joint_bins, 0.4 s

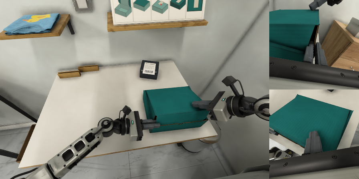R joints -42 50 26 132 -110 52 -23, 339 -300 941, 57 40 -72, 58 -81 0, 0. L joints 12 17 -54 90 -76 39 -83, 304 -131 876, -1 -99 -14, -99 -1 11, 6. Torso joints 479. Base. Head -8 50. Camera 116 -11 1348, 64 -9 -77, -14 -99 0

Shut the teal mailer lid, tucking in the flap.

128 128 128 128 128 128 128 3 125 138 132 136 133 132 127 19 128 128 128 128 128 128
